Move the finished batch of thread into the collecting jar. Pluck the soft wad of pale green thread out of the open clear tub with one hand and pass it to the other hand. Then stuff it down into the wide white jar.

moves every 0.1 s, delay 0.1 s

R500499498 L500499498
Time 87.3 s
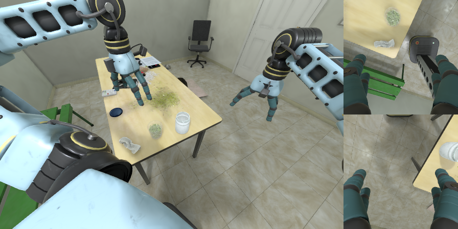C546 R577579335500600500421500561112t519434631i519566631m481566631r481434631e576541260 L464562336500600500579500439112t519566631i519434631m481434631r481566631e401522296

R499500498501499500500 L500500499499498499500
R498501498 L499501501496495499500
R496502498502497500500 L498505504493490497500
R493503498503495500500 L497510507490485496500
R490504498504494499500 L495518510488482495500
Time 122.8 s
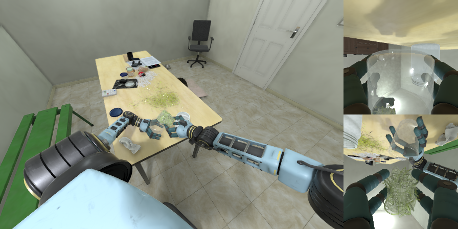C546 R498621347434541563435509425035t519474631i519525631m481526631r481474631e579566259 L480658363592536482519500598077t519547631i519453631m481453631r481547631e423607303

L500499499
hold
hold
hold
Lt500502500i500498500m500498500r500502500
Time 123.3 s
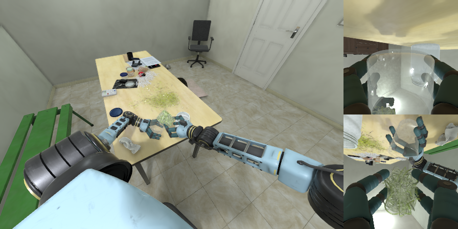C546 R498621347434541563435509425035t519474631i519525631m481527631r481474631e579566259 L480658363592536482519500598077t519547631i519453631m481453631r481547631e423607303

Rm500487497
Lt500503500i500497500m500496500r500504500
Rr500513497 Lm500497500r500503500
Lt500503500i500496500m500496500r500504500
Lm500498500
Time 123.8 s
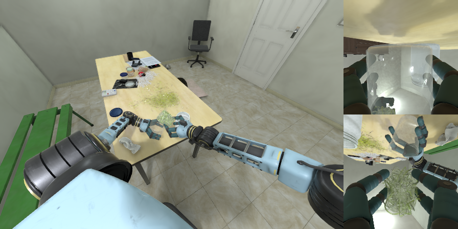C546 R498621347434541563435509425035t519474631i519525631m481527631r481474631e579566259 L480658363592536482519500598084t519550631i519450632m481450631r481550631e423607303

Rm500487496 Lt500504500i500496500m500497500r500503500
hold
Lt500510500i500490500m500490500r500510500
hold
Rm500487497
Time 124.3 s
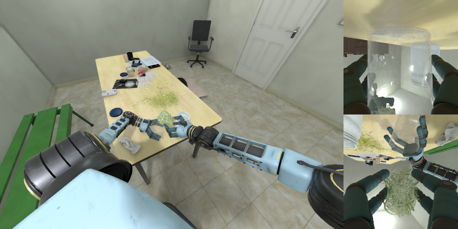C546 R498621347434541563435509425035t519474631i519525631m481526631r481474631e579566259 L480658363592536482519500598103t519560632i519441632m481441631r481559631e423607303

hold
Lm500499500
hold
hold
L496498499
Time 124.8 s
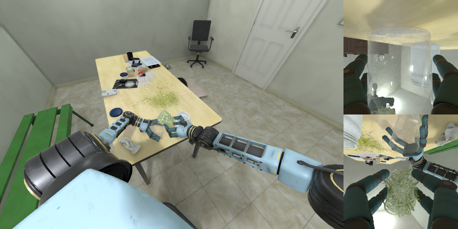C546 R498621347434541563435509425035t519474631i519525631m481526631r481474631e579566259 L480658363592536482519500598108t519562631i519438632m481438631r481562631e423607303

L490496500
L480493503
L471490505
L461487506
Rr500512497 L455484507
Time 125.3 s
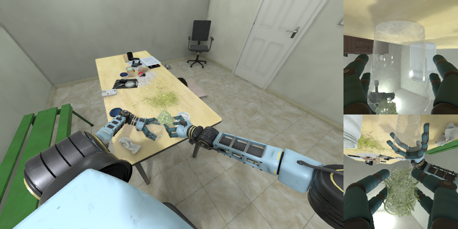C546 R497621347434541563435509425035t519474631i519525631m481526631r481474631e579566259 L469654366592536482519500598108t519562631i519438632m481438631r481562631e421604304

L453481508500502500500
Rm500488497 L455478508499504501500
R500499498 L462471507498509504500
L472461505496515506500t500495500i500505500m500506500r500494500
L484449503495519507500t500489500i500511500m500512500r500488500
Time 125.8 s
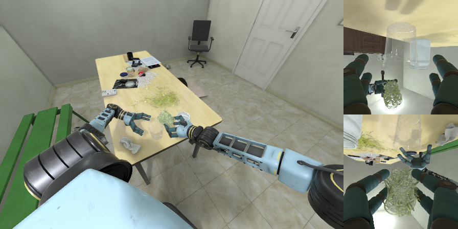C546 R498621347434541563435509425035t519474631i519525631m481526631r481474631e579566259 L453643369587539471530504595102t519559632i519440632m481441631r481559631e419595313

L496440501495521508500t500489500
L509435497495521508500t500490499i500510499m500510499r500489499e496469519
L522435493496519507500t500499500i500502500m500502500r500498500e491467514
L535440489497513505500t500495500i500508500m500509500r500491500e485468506
L545448485497508502500t500499500i500501500m500502500r500498500e486475502
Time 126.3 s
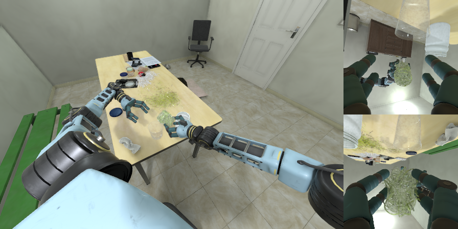C546 R498621347434541563435509425035t519474631i519525631m481526631r481474631e579566259 L457620368573545449552513585082t519549631i519451632m481452631r481548631e416581320

L549459483t500495500i500506500m500507500r500493500e488484498
Rm500488498 L548469483t500499500i500501500m500499500r500501500e494493499
L539481487e498499498
L528490490500499499500e501503500
L515497494
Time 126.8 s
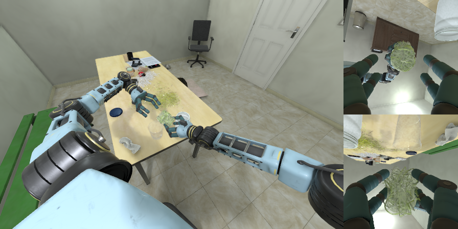C546 R498621347434541563435509425035t519474631i519525631m481527632r481474631e579566259 L475608363571545445554515583075t519546631i519454632m481454631r481546631e412577320

Rm500487497
L502499498
hold
Rm500487496
hold
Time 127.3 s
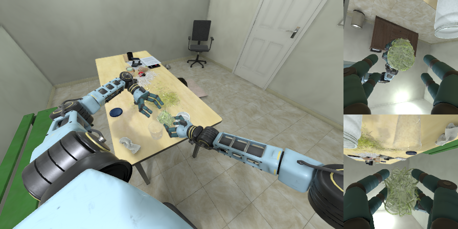C546 R498621347434541563435509425035t519474631i519525631m481526632r481474631e579566259 L477607362571544446554514583075t519546631i519454632m481454631r481546631e412578319

L501500497
L503501496
L507504493
L511507489
L515509486t500496500i500504500m500504500r500496500
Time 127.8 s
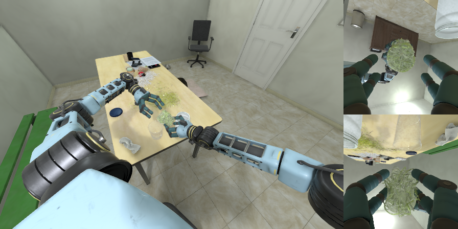C546 R498621347434541563435509425035t519474631i519525631m481526631r481474631e579566259 L479609361571544446554514583075t519546631i519454632m481454631r481546631e412578319

L517510485
L515509486t500496500m500504500r500496500
L511507489t500499500
L507504493t500495500i500507500m500508500r500492500
Lt500499500i500502500m500502500r500498500
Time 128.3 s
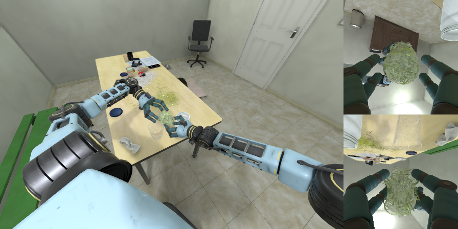C546 R498621347434541563435509425035t519474631i519525631m481526631r481474631e579566259 L484613356571544446554514583066t519541631i519459632m481459631r481541631e411579317

Lt500495499i500507499m500508499r500492499
Lt500502500i500498500m500498500r500502500
L500499498t500489500i500511500m500511500r500489500
Lt500488500i500512500m500512500r500488500
Lt500488500
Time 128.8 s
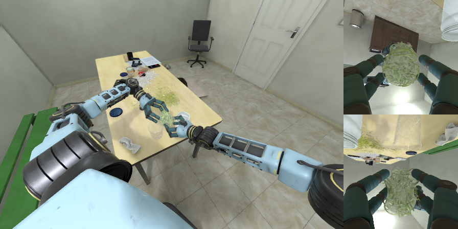C546 R498621347434541563435509425035t519474631i519525631m481526631r481474631e579566259 L484613356572544446554514583047t519531631i519468632m481468631r481532631e411580317

Lt500498499i500504499m500504499r500495499
Rm500489497 Lt500494499i500509498m500510498r500490498
Lt500491497i500514496m500516496r500484496
Rt500488500i500512500m500501499r500500499 Lt500490498i500514496m500516496r500484496
Rt500478500i500523500m500514500r500486501 Lt500492498i500512497m500515496r500485496
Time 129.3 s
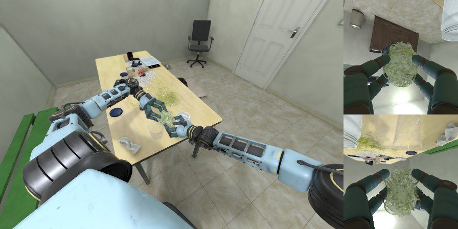C546 R497621347434541563435509425046t519468632i519530631m481530631r481471631e579566259 L485613356571544446554514583029t519523630i519478630m481476630r481524630e411580317

Rm500517500r500483500 Lt500493499i500511498m500513497
Rm500516499r500484499 Li500510498r500488497
Rm500512499r500487498 Li500508499m500510498r500490498
Ri500502500m500506500r500493500 Lt500497500i500505499m500507499r500492499
R501499496r500498500 Lt500498500i500502499m500505499r500494499
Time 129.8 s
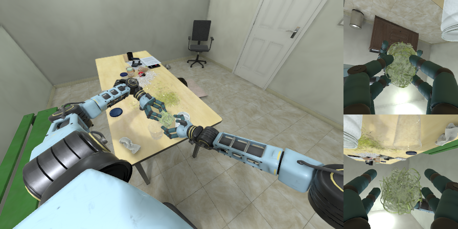C546 R498621347434541563435509425079t519452631i519548631m481548631r481451631e579566259 L484613356572544446554514583025t519521630i519480630m481478631r481522631e411580317

R505499494 L501499499501500501500t500499500i500501499m500504499r500496499
R511499488 L504499501504500505500t500499500i500501500m500504499r500496499
R520500482 L509498503508500510500i500501500m500503499r500497499
R528500476 L516498507511500515500t500499500m500503500r500497500
R532499472 L522497510513500518500t500499500i500502500
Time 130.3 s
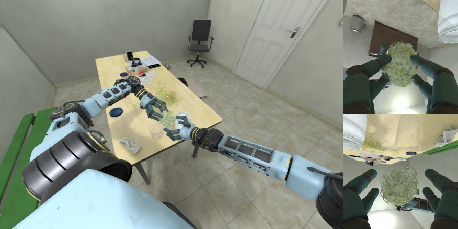C546 R505621341434541563434509425080t519452631i519548631m481548631r481452631e587569254 L488613358565557450552513584030t519523631i519477631m481475631r481525631e412578319

R530499473 L527497514515500519500i500502500
R524499478 L529497517516500520500t500499500i500502500m500504499r500496499
R515500484 L530497518516500520500
R508499490 L530498518516500520500t500499500r500496499
L531498517516500519500i500502499
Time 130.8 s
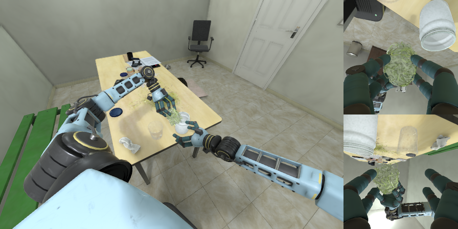C546 R513621335434541563434509425080t519452631i519548631m481548631r481452631e596569246 L498613366546581464550510586032t519524631i519475632m481474632r481526632e424579327

L531498517516500519500
L531498517516500520500
L531498517516499520500
L530498516516499520500
L528498514516500520500
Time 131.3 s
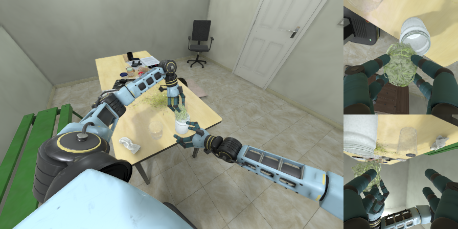C546 R514621335434541563434509425080t519452631i519548631m481548631r481452631e596568246 L511613374520597484548505588033t519524631i519475631m481474632r481526632e442578334

L523498511515500518500m500504499
L517499507512500515500
L510499503509500510500
hold
hold
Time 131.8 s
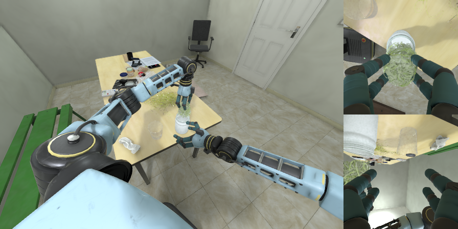C546 R513621335434541563435509425080t519452631i519548631m481548631r481452631e595568246 L517613378500600500547500588033t519524631i519475631m481473632r481526632e454575337

hold
hold
hold
hold
hold
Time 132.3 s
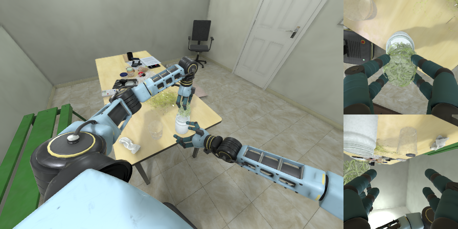C546 R513621335434541563435509425080t519452631i519548631m481548631r481452631e596568246 L517613378500600500547500588033t519524631i519475631m481473632r481526632e454575337

R498500497
hold
hold
hold
L497503499500500501500
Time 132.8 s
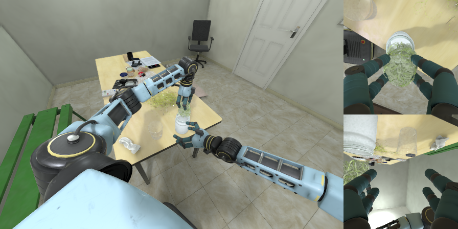C546 R513621334434541563435509425080t519452631i519548631m481548631r481452631e596569246 L517613378500600500547500588033t519524631i519475631m481473632r481526632e454575337

L495508499
L495517500
L497524499
L499532499
L500536498
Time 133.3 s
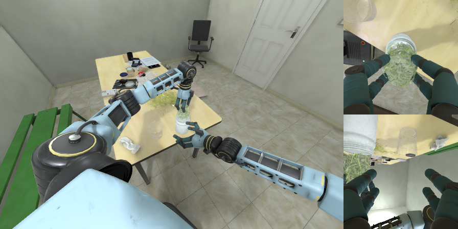C546 R513621335434541563435509425080t519452631i519548631m481548631r481452631e596569246 L515622378499600500547501588033t519524631i519475631m481473632r481526632e453578336

L501537498
L501533498
L501524498
L500516498
hold
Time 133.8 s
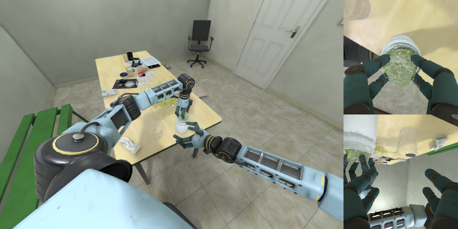C546 R513621334434541563435509425080t519452631i519548631m481548631r481452631e596569246 L516634378500600500547500588033t519524631i519475631m481473632r481526632e453582334

hold
hold
hold
Lt500500499i500502500m500504500r500497500
Lt500504500i500498500m500499500r500502500
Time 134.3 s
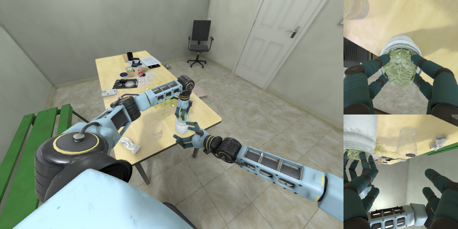C546 R513621335434541563435509425080t519452631i519548631m481548631r481452631e596569246 L516635378500600500547500588034t519525631i519474631m481473632r481526632e453582334

Lt500508500i500493500m500495500r500506500
Lt500508500i500492500m500494499r500507499
Lt500507500i500493500m500495499r500506499
Lt500503500i500496500
Lr500501500
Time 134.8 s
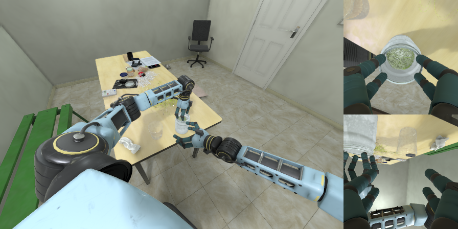C546 R513621334434541563435509425080t519452631i519548631m481548631r481452631e596569246 L516635378500600500547500588052t519534631i519466631m481466631r481534631e453582334

hold
hold
L500498499
L500492498
L500483498
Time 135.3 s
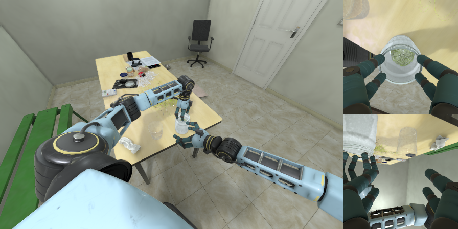C546 R513621335434541563435509425080t519452631i519548631m481548631r481452631e596569246 L516633378500600500547500588052t519534631i519466631m481465631r481534631e453582334

L500469498
L500456499
L500449499
L501448499
L500456499
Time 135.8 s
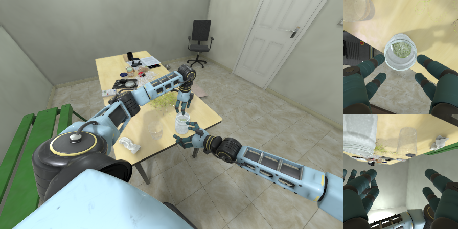C546 R513621334434541563435509425080t519452631i519548631m481548631r481452631e596569246 L516617378500600500547500588052t519534631i519466631m481465631r481534631e453576336

L500468498
L500480498
hold
hold
hold
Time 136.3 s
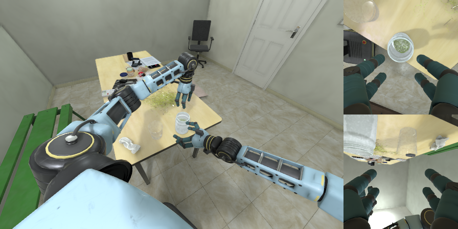C546 R513621335434541563435509425080t519452631i519548631m481548631r481452631e596569246 L516609378500600500547500588052t519534631i519466631m481465631r481534631e454573337

hold
hold
hold
hold
hold
